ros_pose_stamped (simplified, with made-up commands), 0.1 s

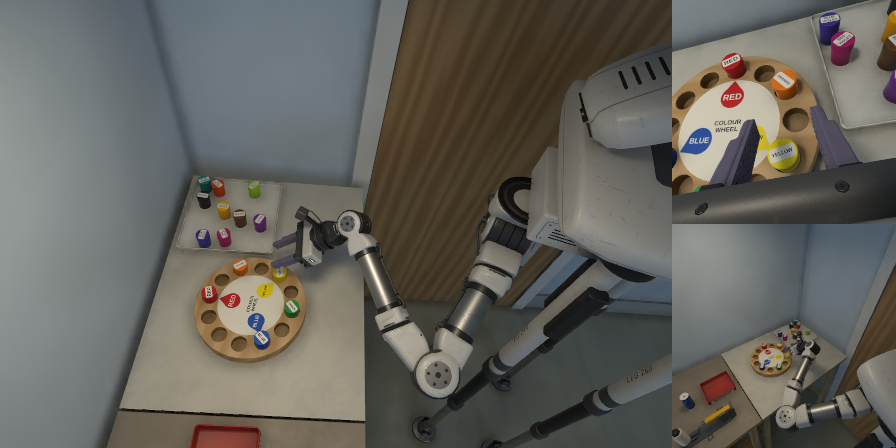R 745 156 119, 75 28 -60, 33 -94 -2, 49. Base. Camera 483 683 1029, 14 -59 -80, -94 -33 8
pose: {position: {x: 0.7448, y: 0.1562, z: 0.1187}, orientation: {x: -0.881, y: -0.147, z: -0.442, w: 0.083}}
gripper: {position: 0.0493}
base: {forward: 0.0000, left: 0.0000, turn_left: 0.000}

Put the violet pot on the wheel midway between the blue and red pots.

pose: {position: {x: 0.7837, y: 0.1104, z: 0.1184}, orientation: {x: -0.886, y: -0.095, z: -0.450, w: 0.056}}
